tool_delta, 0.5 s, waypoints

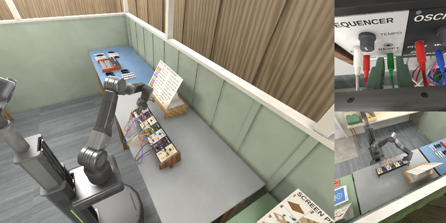R -224 926 1058, -39 90 -21, 47 0 -88, 18. Base. Camera 1012, 2 65 76, 100 -2 0

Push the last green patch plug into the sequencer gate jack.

R483500434501500500500 B500500500
